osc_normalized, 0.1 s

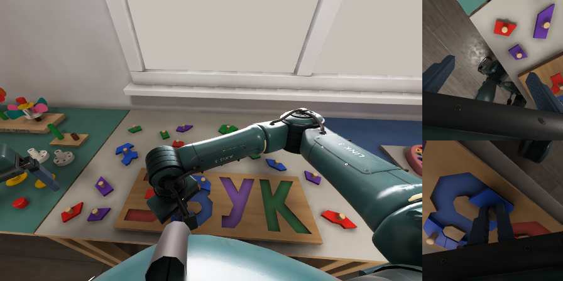R 309 32 42, 2 -1 -100, -58 82 -2, 13. L 337 347 169, -1 0 -100, 48 -88 0, 110. Base. Camera 110 -15 489, 71 -14 -69, -19 -98 0

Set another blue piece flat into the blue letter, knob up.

[0.000, -0.002, -0.024, 0.000, 0.000, 0.000, 1.00, 0.000, 0.000, 0.000, 0.000, 0.000, 0.000, -1.00, 0.000, 0.000, 0.000]
